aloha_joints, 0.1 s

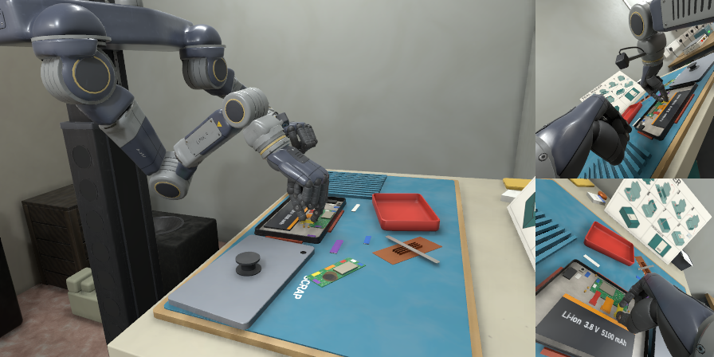R joints -72 39 66 110 -36 -84 -8, 476 -85 869, 1 0 -100, 100 -5 1, 2, tips 14 34 124, 16 56 125, 6 45 63, -10 43 56, -22 42 51. L joints 85 64 -124 133 -14 -25 65, 403 88 925, 50 -35 -79, -64 45 -62, 0, tips 21 -44 80, 17 -47 124, 6 -44 75, -10 -40 66, -22 -39 60. Torso joints 527. Base. Camera 683 -716 1140, -40 87 -28, 91 40 -5
[1.489, 1.115, -2.170, 2.325, -0.241, -0.434, 1.142, 0.00, 0.021, -0.044, 0.080, 0.017, -0.047, 0.124, 0.006, -0.044, 0.075, -0.010, -0.040, 0.066, -0.022, -0.039, 0.060, -1.263, 0.676, 1.144, 1.925, -0.625, -1.461, -0.136, 0.02, 0.014, 0.034, 0.124, 0.016, 0.056, 0.125, 0.006, 0.045, 0.063, -0.010, 0.043, 0.056, -0.022, 0.042, 0.051, 0.527, 0.000, 0.000, 0.000]

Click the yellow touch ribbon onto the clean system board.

[1.484, 1.118, -2.165, 2.324, -0.236, -0.434, 1.143, 0.00, 0.021, -0.045, 0.080, 0.017, -0.048, 0.125, 0.006, -0.044, 0.075, -0.010, -0.041, 0.067, -0.022, -0.039, 0.060, -1.261, 0.673, 1.148, 1.915, -0.622, -1.460, -0.135, 0.00, 0.016, 0.043, 0.121, 0.018, 0.048, 0.122, 0.006, 0.045, 0.063, -0.010, 0.043, 0.057, -0.022, 0.042, 0.051, 0.526, 0.000, 0.000, 0.000]
